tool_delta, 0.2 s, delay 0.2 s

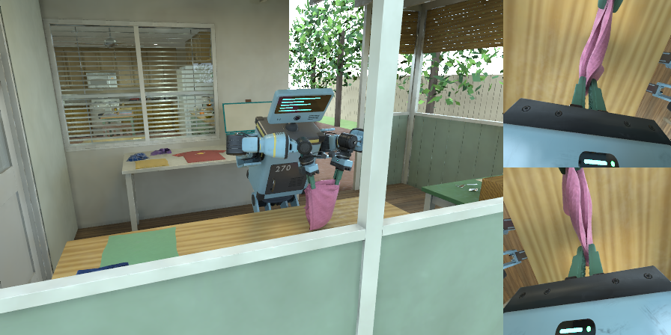R 281 509 1507, 23 97 8, 34 0 -94, 8. L 404 505 1547, -24 97 -8, -34 0 94, 8. Base. Camera 1547, 0 26 96, 100 2 0

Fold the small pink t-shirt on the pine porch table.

R500500500500500500499 L500500500500500500499 B500500500
